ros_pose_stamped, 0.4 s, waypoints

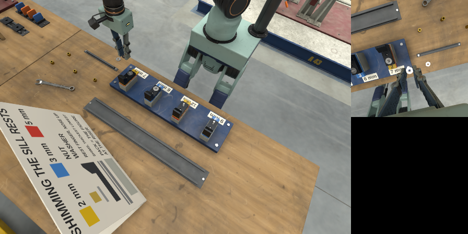R 352 -269 116, 0 -1 -100, 0 -100 1, 21. Base. Camera 752 194 689, -43 -20 -88, -55 83 8
pose: {position: {x: 0.3522, y: -0.2688, z: 0.1159}, orientation: {x: 1.000, y: -0.002, z: 0.001, w: 0.005}}
gripper: {position: 0.0210}
base: {forward: 0.0000, left: 0.0000, turn_left: 0.000}

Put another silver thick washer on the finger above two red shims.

pose: {position: {x: 0.3738, y: -0.1067, z: 0.1300}, orientation: {x: 1.000, y: -0.002, z: -0.001, w: 0.001}}
gripper: {position: 0.0175}
